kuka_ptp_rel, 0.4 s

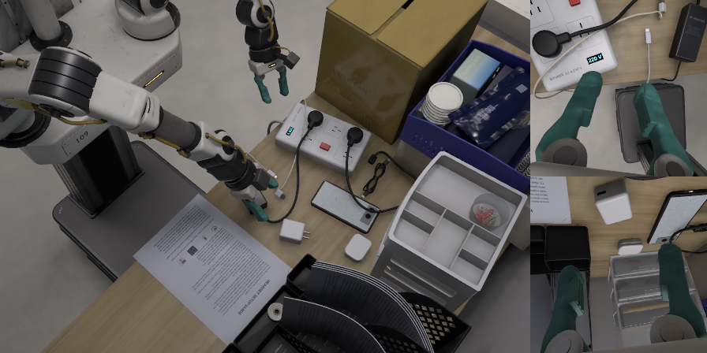R joints -6 48 27 107 -109 16 99, 500 67 145, 49 25 -84, -44 90 1, 64. L joints 90 32 57 147 -142 1 -98, 345 272 176, 46 -17 -87, -33 -94 1, 29. Torso joints 690. Camera 842 -348 1224, -31 37 -88, 75 66 1

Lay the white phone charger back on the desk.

R: PTP_REL {A1 0.12, A2 -0.31, A3 -0.03, A4 0.22, A5 0.19, A6 -0.15, A7 -0.17}
